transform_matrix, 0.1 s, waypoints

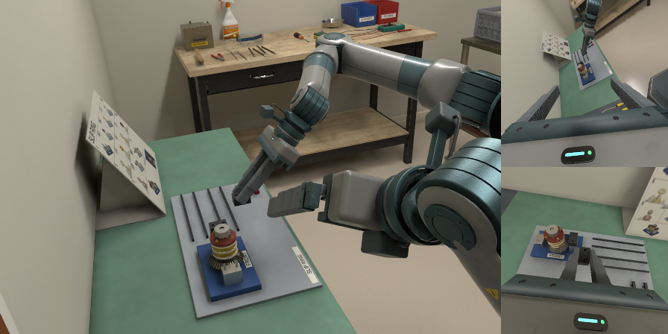R 580 -421 135, 68 -9 -73, -13 -99 -1, 26. L 615 22 348, 2 -82 -57, -88 25 -40, 128. Base. Camera 863 439 685, -30 -83 -47, -92 38 -8
right matrix: 0.721 -0.131 0.680 0.580 -0.100 -0.991 -0.085 -0.421 0.686 -0.007 -0.728 0.135; gripper: 0.026
left matrix: -0.468 -0.884 0.019 0.615 -0.507 0.250 -0.825 0.022 0.724 -0.395 -0.565 0.348; gripper: 0.128
base: 0.000 0.000 0.000

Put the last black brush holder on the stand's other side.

right matrix: 0.723 -0.122 0.679 0.646 -0.086 -0.992 -0.087 -0.310 0.685 0.005 -0.728 0.160; gripper: 0.017
left matrix: -0.469 -0.883 0.020 0.615 -0.506 0.250 -0.825 0.023 0.724 -0.397 -0.564 0.348
base: 0.000 0.001 0.000
